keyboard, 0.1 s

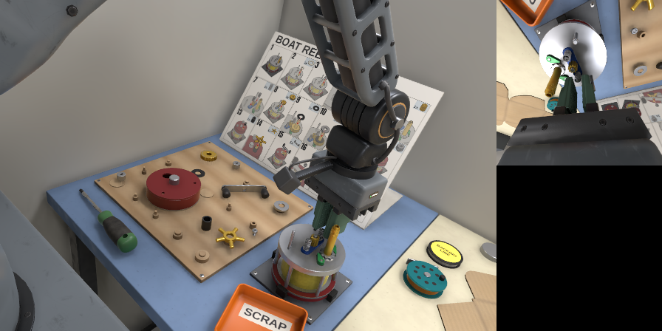R 179 359 449, 0 100 0, -59 0 81, 12. Base. Camera 455, 8 52 85, 99 -15 0

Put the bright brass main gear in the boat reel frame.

> r9
